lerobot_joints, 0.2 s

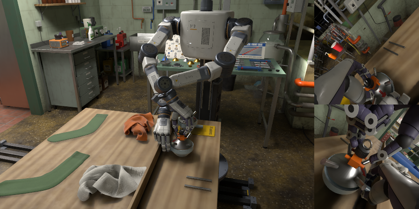R joints 71 -1 -119 49 -147 24 -97, 677 73 23, 14 11 -98, 91 37 18, 13, tips 15 32 124, 23 60 125, 6 60 125, -11 43 56, -22 42 51. L joints 67 3 -75 44 36 -106 129, 652 139 121, 0 0 -100, 2 -100 0, 29, tips 15 -20 124, 24 -64 126, 6 -65 125, -10 -40 66, -21 -39 60. Torso joints 798. Base. Camera 1494 517 662, -78 -47 -41, -51 86 -2
{"right_j1.pos": 70.5, "right_j2.pos": -0.8, "right_j3.pos": -119.4, "right_j4.pos": 48.8, "right_j5.pos": -147.2, "right_j6.pos": 23.6, "right_j7.pos": -97.5, "right_grip.pos": 14, "right_thumb_x.pos": 15.0, "right_thumb_y.pos": 32.2, "right_thumb_z.pos": 124.0, "right_index_x.pos": 23.3, "right_index_y.pos": 60.1, "right_index_z.pos": 125.5, "right_middle_x.pos": 6.2, "right_middle_y.pos": 60.4, "right_middle_z.pos": 124.6, "right_ring_x.pos": -10.6, "right_ring_y.pos": 42.6, "right_ring_z.pos": 56.2, "right_little_x.pos": -21.9, "right_little_y.pos": 41.6, "right_little_z.pos": 51.2, "left_j1.pos": 66.6, "left_j2.pos": 2.9, "left_j3.pos": -74.9, "left_j4.pos": 44.0, "left_j5.pos": 35.8, "left_j6.pos": -106.4, "left_j7.pos": 128.9, "left_grip.pos": 31, "left_thumb_x.pos": 15.3, "left_thumb_y.pos": -20.1, "left_thumb_z.pos": 124.1, "left_index_x.pos": 24.2, "left_index_y.pos": -64.0, "left_index_z.pos": 125.6, "left_middle_x.pos": 5.8, "left_middle_y.pos": -65.0, "left_middle_z.pos": 125.1, "left_ring_x.pos": -9.7, "left_ring_y.pos": -40.1, "left_ring_z.pos": 66.0, "left_little_x.pos": -21.4, "left_little_y.pos": -38.9, "left_little_z.pos": 59.7, "t1.pos": 797.7, "forward.pos": 0.0, "left.pos": 0.0, "turn_left.pos": 0.0}

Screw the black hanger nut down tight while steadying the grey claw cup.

{"right_j1.pos": 70.5, "right_j2.pos": -0.8, "right_j3.pos": -119.5, "right_j4.pos": 48.7, "right_j5.pos": -147.0, "right_j6.pos": 23.4, "right_j7.pos": -97.5, "right_grip.pos": 0, "right_thumb_x.pos": 16.4, "right_thumb_y.pos": 48.7, "right_thumb_z.pos": 118.3, "right_index_x.pos": 22.7, "right_index_y.pos": 51.5, "right_index_z.pos": 123.0, "right_middle_x.pos": 5.5, "right_middle_y.pos": 54.0, "right_middle_z.pos": 122.2, "right_ring_x.pos": -10.8, "right_ring_y.pos": 42.9, "right_ring_z.pos": 55.8, "right_little_x.pos": -21.2, "right_little_y.pos": 41.0, "right_little_z.pos": 51.7, "left_j1.pos": 66.1, "left_j2.pos": 12.9, "left_j3.pos": -81.2, "left_j4.pos": 63.5, "left_j5.pos": 34.5, "left_j6.pos": -98.6, "left_j7.pos": 115.4, "left_grip.pos": 29, "left_thumb_x.pos": 15.3, "left_thumb_y.pos": -21.5, "left_thumb_z.pos": 124.1, "left_index_x.pos": 23.4, "left_index_y.pos": -63.9, "left_index_z.pos": 125.6, "left_middle_x.pos": 6.9, "left_middle_y.pos": -63.1, "left_middle_z.pos": 125.1, "left_ring_x.pos": -9.7, "left_ring_y.pos": -40.1, "left_ring_z.pos": 66.0, "left_little_x.pos": -21.2, "left_little_y.pos": -39.0, "left_little_z.pos": 59.8, "t1.pos": 797.9, "forward.pos": 0.0, "left.pos": 0.0, "turn_left.pos": 0.0}
